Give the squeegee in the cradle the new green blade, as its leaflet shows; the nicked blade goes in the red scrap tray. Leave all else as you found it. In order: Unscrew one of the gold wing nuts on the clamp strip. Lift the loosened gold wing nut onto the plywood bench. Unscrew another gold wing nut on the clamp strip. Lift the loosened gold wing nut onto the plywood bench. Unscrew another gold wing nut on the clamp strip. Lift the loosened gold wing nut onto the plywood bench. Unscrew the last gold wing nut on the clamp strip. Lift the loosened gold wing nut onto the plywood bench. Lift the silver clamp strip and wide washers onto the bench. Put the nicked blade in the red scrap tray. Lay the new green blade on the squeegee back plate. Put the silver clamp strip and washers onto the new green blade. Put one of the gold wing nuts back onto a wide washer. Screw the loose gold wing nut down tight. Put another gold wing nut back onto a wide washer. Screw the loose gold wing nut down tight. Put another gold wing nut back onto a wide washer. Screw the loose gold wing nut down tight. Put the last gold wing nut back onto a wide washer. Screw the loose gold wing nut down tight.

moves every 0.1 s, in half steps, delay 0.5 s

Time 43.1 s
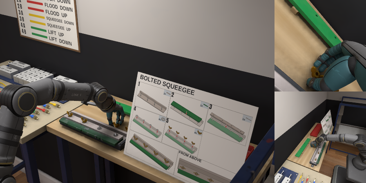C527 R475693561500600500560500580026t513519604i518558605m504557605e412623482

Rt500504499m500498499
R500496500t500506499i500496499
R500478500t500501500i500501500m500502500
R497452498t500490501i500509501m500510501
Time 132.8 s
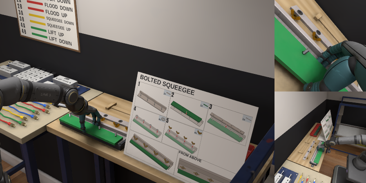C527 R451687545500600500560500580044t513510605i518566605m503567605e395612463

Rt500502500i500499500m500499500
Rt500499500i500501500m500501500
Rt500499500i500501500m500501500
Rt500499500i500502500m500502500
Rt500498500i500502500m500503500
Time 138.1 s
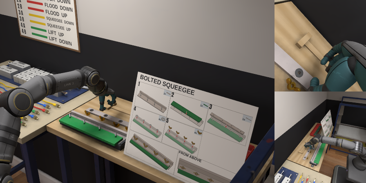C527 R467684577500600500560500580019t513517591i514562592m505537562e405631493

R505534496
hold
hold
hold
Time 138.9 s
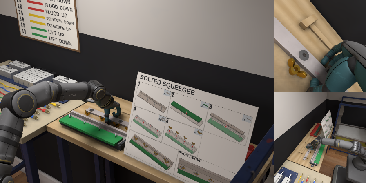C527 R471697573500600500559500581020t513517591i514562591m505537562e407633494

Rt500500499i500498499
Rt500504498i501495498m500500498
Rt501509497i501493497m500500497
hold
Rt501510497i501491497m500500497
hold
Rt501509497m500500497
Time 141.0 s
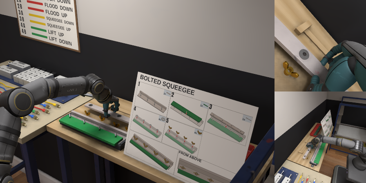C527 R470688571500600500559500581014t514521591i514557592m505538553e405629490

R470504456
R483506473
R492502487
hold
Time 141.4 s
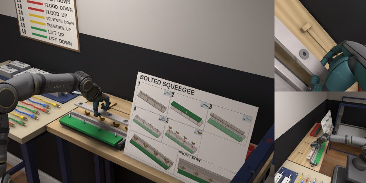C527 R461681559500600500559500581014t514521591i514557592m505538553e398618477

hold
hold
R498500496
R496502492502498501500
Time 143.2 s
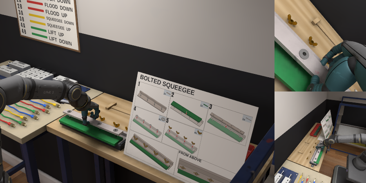C527 R453683548500600501558500582014t514521591i514557592m505538553e397612464

R498500496
R497500500
R498500503
R501500506t500508497i502490495
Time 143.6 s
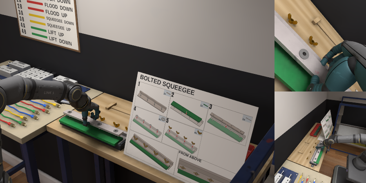C527 R453684548500600501557500582014t515521591i514557592m505538553e397612465

R508500503
R508500499
R506500495
R501500496
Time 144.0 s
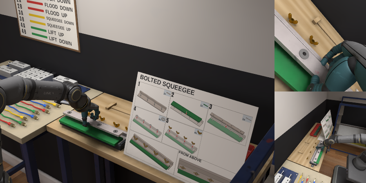C527 R453684547499600501558500582014t514521591i514557592m505538553e397612464

R498500499
hold
hold
hold
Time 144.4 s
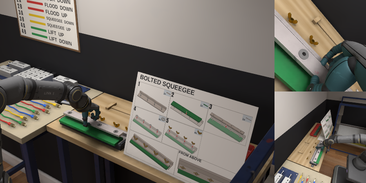C527 R453685548499600501558500582014t515521591i514557591m505538553e397613465

hold
hold
R500500500
R500502500
R499504502
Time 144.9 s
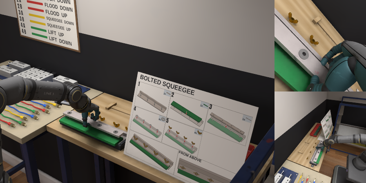C527 R453685547500600501558500582014t515521591i515557591m505538553e397612464

hold
R503502502
R504502501
R505500496
R502500494
R499500494
R496502499e492502504
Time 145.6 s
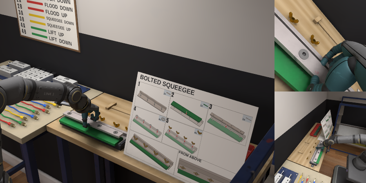C527 R453685548499600501558500582014t514521591i514557591m505538553e397613465

R495502504
R498502506
R505502503
R507502500
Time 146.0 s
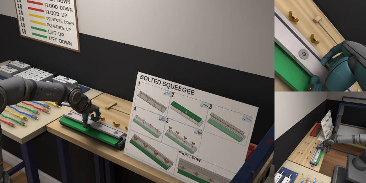C527 R453686547499600501558500582014t515521591i515557591m505538553e397613465

R508502496
R505500493
R497502493
R495502497
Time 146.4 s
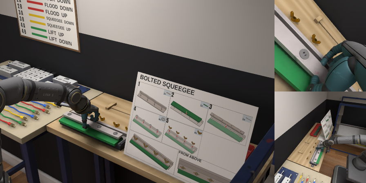C527 R453687548500600501558500582014t514521591i514557591m505538553e396613466

R496502502
R500504507
R503504507
R508504503
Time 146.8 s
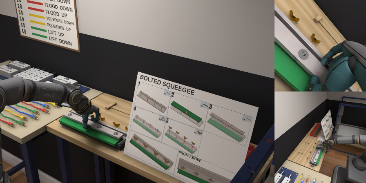C527 R453687547500600501558500582014t515521591i515557591m505538553e396613466

R504504498
hold
R500502497
hold
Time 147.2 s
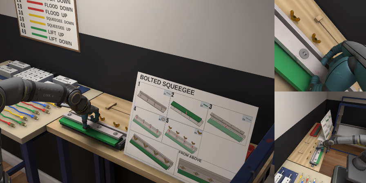C527 R453687547499600501558500582014t514521591i514557591m505538553e396613466

hold
hold
Rt500505498i501495498
Rt501500500i500499500
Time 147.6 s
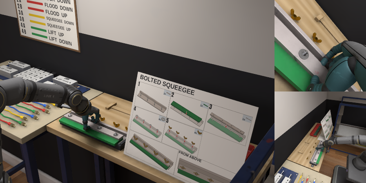C527 R453688548500600501558500582014t515521591i515557591m505538553e396613467

Rt500499500i500501500
Rt500498500i500502500
Rt499497500i500502500
Rt499497500i500503500
Rt499497500i499503500
Ri500503500
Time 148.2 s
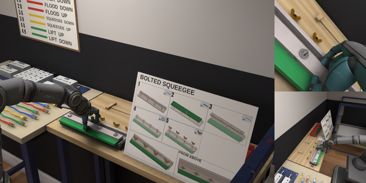C527 R453688547500600501558500582014t515521591i515557591m505538553e396613466

Ri499502500
R502498501
hold
hold
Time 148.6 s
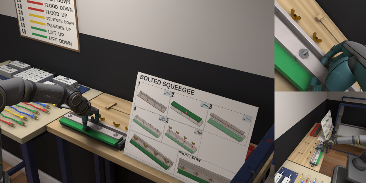C527 R453688547500600501558500582019t514517591i514559591m505538553e396613466

hold
R501486498500502500500i500499500
R498472499
R488458504498504499500t500501500m500499503
R474454509i500501500m500500505
R464458513i500501500m500500505
R464466513500502500500m500500505
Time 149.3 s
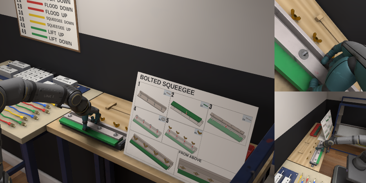C527 R453688548500600501558500582022t514516591i514562591m505538553e396613466

R474480509m500499504
Rm500499504
hold
hold
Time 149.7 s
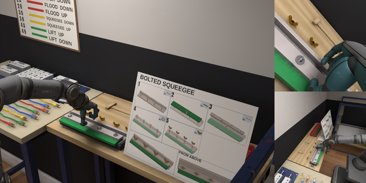C527 R451682548500600500559500581021t514516591i514561591m505537556e395612464

hold
Rt500498503i500503505m500500504
Rt500492510i500511512m499504519
Rt500482513i502521513m498524537
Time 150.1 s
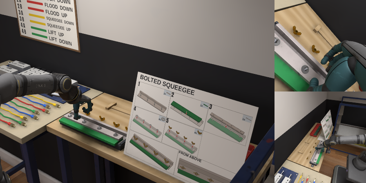C527 R445677550500600500560500580020t514517591i514562591m505537561e394612461

Rt500478509i504522507m499546537
Rt500482503i502512502m500544523
Rt499490499i503505499m500532506
Rt499495499m500515500
hold
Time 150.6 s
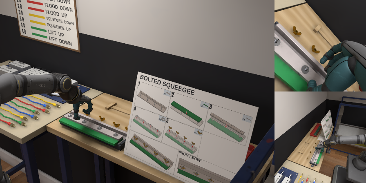C527 R446677550500600500560500580029t514512598i513570601m504537575e394612461

Ri500501500
R501492508
R500480520t500501500i500497501m500499500
R499478546t500506501i500490501m500494499
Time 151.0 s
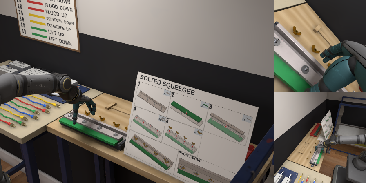C527 R446677550500600500560500580081t513491604i517588605m504585606e394612461

R499486578t500512501i500488501m500489500
R496496605t500515501i500488500m500488500
R496502620t500513500i500489500m500488500
R493516613t500512500i500489500m500488500
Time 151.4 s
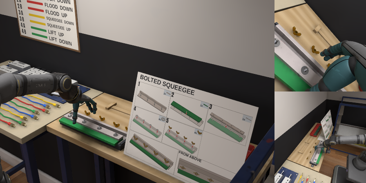C527 R446677551500600500560500580081t513489603i518589604m504589606e394612462

R495534600t500513500i500489500m500488500
R497550566t500513500i500488500m500488500
R500558534t500510500i500495500m500489500
R501544508t500503500i500495500m500495500
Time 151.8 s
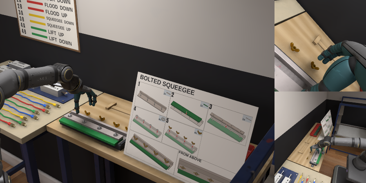C527 R445674565500600500560500580061t513502605i518575605m504578605e391616474

Rt500503500m500496500
Rt500502499i500495499m500499499
R501500498t500499500i500499500m500499500
Rt500501500
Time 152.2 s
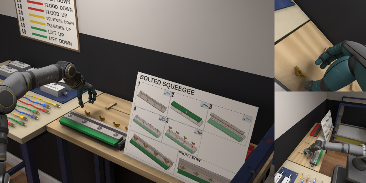C527 R444681582500600499560501580032t513517605i518561606m504563605e393628490

hold
R499510504500504500500t500501500
R496526512500510500500
R495538514500510500500
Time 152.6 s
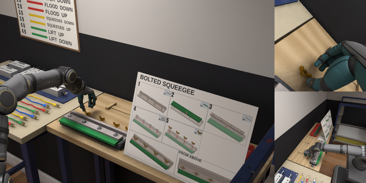C527 R444685582500600500560500580024t513521604i518557605m504558605e393629491

R496542509
R499530504500502500500
R500516500
hold
Rt500501500i500498500m500499500
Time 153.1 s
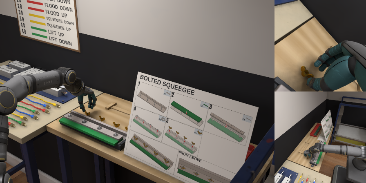C527 R443688584500600500563500578024t513521604i518558606m504558605e392632494

Rt500505500i500494500m500495500
hold
Rt500504500i500493500m500495500
Rt500504500i500493500m500495500
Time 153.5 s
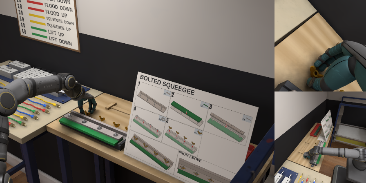C527 R443693585500600500564500577024t513521604i518557605m504558605e391633495

Rt500504500i500493499m500495500
Rt500504500i500492499m500495500
Rt500504500i500493499m500495500
Rt500501500i500498500m500499500
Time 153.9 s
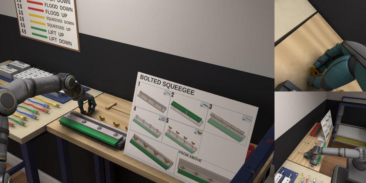C527 R443693584500600500564500577016t513525604i518554606m504554605e391633495

Rt500505498i499497498m500499498
Rt500508497i499496497m500498498
Ri499496498
Ri500495499
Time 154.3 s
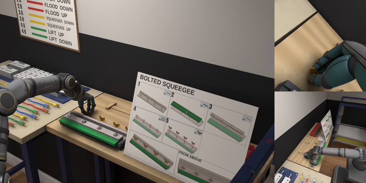C527 R443693584500600500564500577007t513528605i518547606m504548606e391633495

hold
hold
hold
R500482500
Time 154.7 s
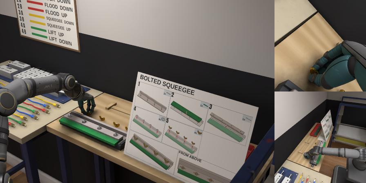C527 R443693584500600500564500577006t513529604i518546605m504548605e391633495

R500462497
R494434491
R486418478500498500500e488470472
R466426454500496500500t502507498m500497499e473454449
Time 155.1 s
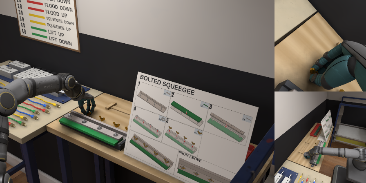C527 R443693584500600500564500577005t512529604i518546606m504548605e391633495

R450448432500494500500
R441474421500494500500
R444492423499494502500
R459510444
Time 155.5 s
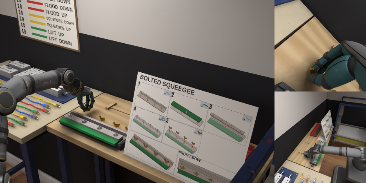C527 R442685584500600500564500577006t512529604i518546606m504548605e391631493

R476518465
R490516486497498500500
R497508493
hold
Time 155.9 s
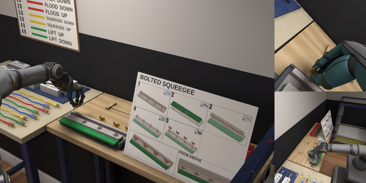C527 R432676570500600501561499580005t513529604i518546606m504548605e385619477

hold
hold
hold
R503502500
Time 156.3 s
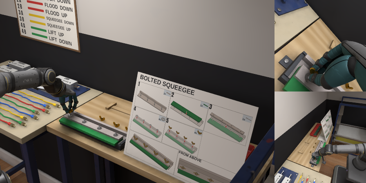C527 R428679566500600500560500580005t513529604i518546606m504548605e384617473

R503504500
R503506500
R502508501
R502508501
R502508501
R501508498
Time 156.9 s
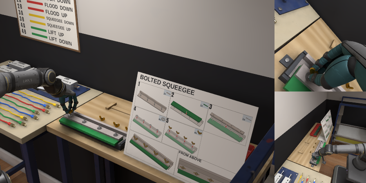C527 R428679566500600499559501580005t513529604i518546606m504548605e384617473

R501508498
Rt500506499m500499500
hold
Rt500507498
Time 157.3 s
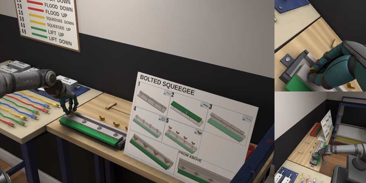C527 R429681566500600499559501580005t513529604i518546606m504548605e384617474

Rm500498499
Rt500508498i499495498
Rt500505499i499496499
R504502501t500502500i500499500m500499500
R506500502t500499500i500501500m500501500
R507500505t500499500i500501500m500502501
R508500506t500499499i500502499m500503500
R510498507t500499499i500503500m500503500
R510498507t500497499i500508500m500506500
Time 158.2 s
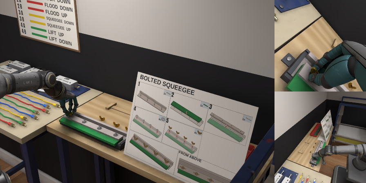C527 R428682566500600500559500580005t513529605i518546606m503548605e384617474

R511496508503500500500t499492499i500514500m500511500
R511496508t499486499i500517500m500515500
R510496507t499481498i500518500m500517500
R508496506500500500500t499482498i500513500
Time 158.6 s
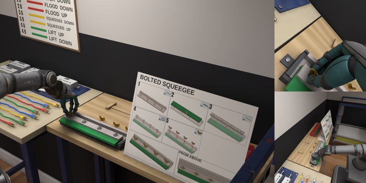C527 R429682567500600499559501580013t514523605i518547605m503550605e384618475

R508496506t499494500m500507500
R507496507t500503501
R500498514
R492500521
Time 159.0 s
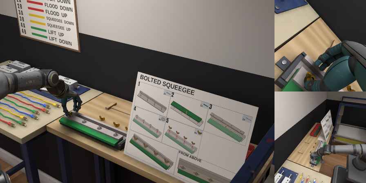C527 R431681568500600500560500580038t513512604i518562606m503563605e385618476

R494500530t500502500
R504500532
R518498530
R528500523
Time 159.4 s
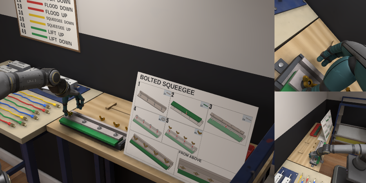C527 R432681570500600500560500580056t513503604i518572605m503572605e385619477

R533500509t501506501
R535500496
R530498485t499507500
R525500476
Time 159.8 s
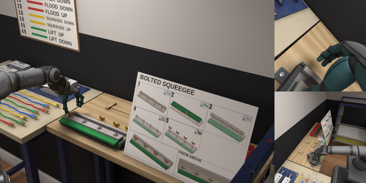C527 R431681575500600500560500580057t512502604i518572605m503572605e385622481

R515500469t497504500
R504500463t496500500
R492500467t496498500
R481500472t497496500
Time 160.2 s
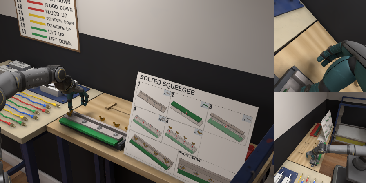C527 R436681576500600500560500580054t515505605i518572605m503572605e387623484

R472500480t498494500
R468500490t499493500
R469500502t500492500
R472500515t501493500
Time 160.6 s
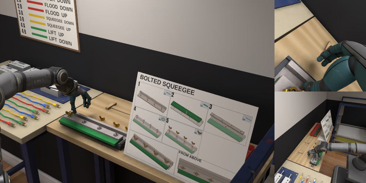C527 R438681571500600500560500580047t513512605i518572605m503572605e388621481

R480500525t503494499
R488500531t504495499
R498500533t505497500e492520531
R511500533t506500500
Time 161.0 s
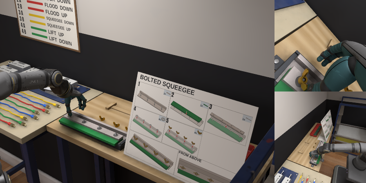C527 R433681568500600500560500580050t510510605i518572605m503572605e387618476

R520498527t506502501
R530500519t505504501
R533500509t503506501
R536500498t501508500
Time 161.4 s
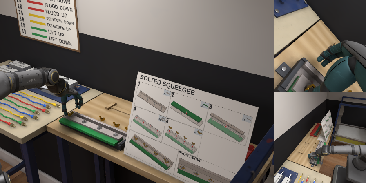C527 R430681572500600500559500580058t509502603i518572605m503572605e385620478

R532498486t499509500
R525498476t498508500
R513500468t496506500
R503500465t495503500
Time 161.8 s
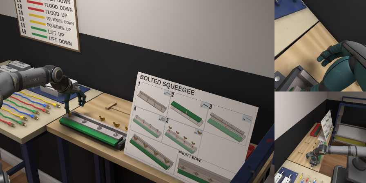C527 R433681576500600500559500580060t515499604i518572605m503572605e386623484

R492500467t494500500
R484500471t494497500
R475500480t495495500
R474500491t496493500
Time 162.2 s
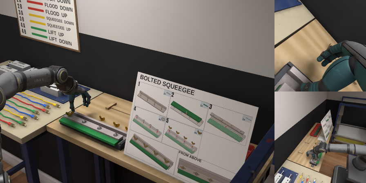C527 R438681573500600500560500580050t518510604i518572605m503572605e388622482

R495502507t499492500
R520500520t501492500
R526500519t502493500
R517500510t502498500
